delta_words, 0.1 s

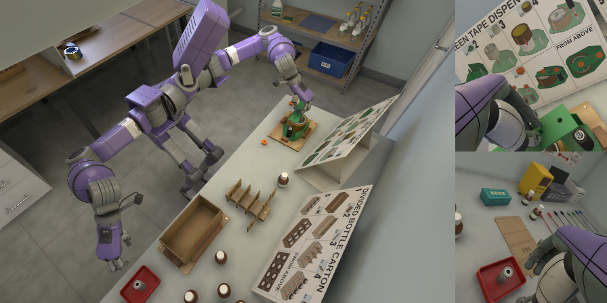R -329 758 185, -1 100 0, -3 0 -100, 40, tips 15 20 125, 23 74 125, 6 74 125, -10 40 66. L 294 787 794, 1 100 0, -84 0 54, 1, tips 15 -39 124, 23 -54 126, 7 -54 125, -10 -42 56. Base. Camera 935, -3 81 59, 100 3 0

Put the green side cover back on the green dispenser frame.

R right 0t500500500i500500500m500499500r500500500 L left 5 down 1 near 4 cw 3 close 1t503480491i498511496m498509495r500500500
